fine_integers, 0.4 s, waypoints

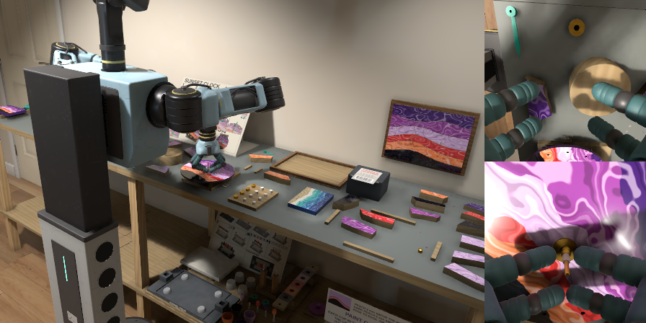R 404 -42 34, 3 -2 -100, 72 -70 3, 13, tips 19 -15 110, 19 14 109, -19 8 106, -19 -8 106. L 399 239 118, 0 -2 -100, 100 6 0, 42, tips 19 29 115, 19 -29 115, -19 -29 115, -19 29 115. Base. Camera -676 -919 649, 77 52 -38, 57 -82 4
40357,-4207,3426,28678,12097,256,1270,1858,-1454,10976,1857,1436,10883,-1857,840,10584,-1857,-822,10564,39929,23868,11752,21483,22708,-152,4209,1857,2925,11450,1857,-2905,11498,-1857,-2923,11474,-1857,2917,11497,0,0,0

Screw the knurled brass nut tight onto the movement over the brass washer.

40290,-5616,7891,28777,11848,254,1851,1858,-1828,10964,1857,1781,10884,-1857,1546,10794,-1857,-1530,10774,40897,25584,8195,18828,24218,-653,2481,1857,1866,10641,1857,-1621,10545,-1857,-1611,10522,-1857,1633,10545,2,-7,0
